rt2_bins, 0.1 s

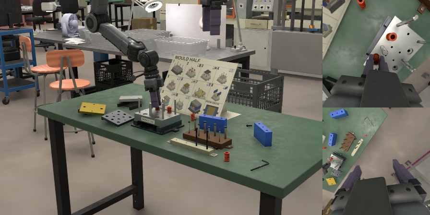R 342 -472 478, 0 0 -100, 0 -100 0, 94. L 224 84 89, 14 -7 -99, -45 -89 0, 18. Base. Camera 49 -1745 622, 10 95 -29, 99 -11 -2

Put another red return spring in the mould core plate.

0 128 128 128 128 128 128 0 129 127 127 133 135 128 228 128 128 128
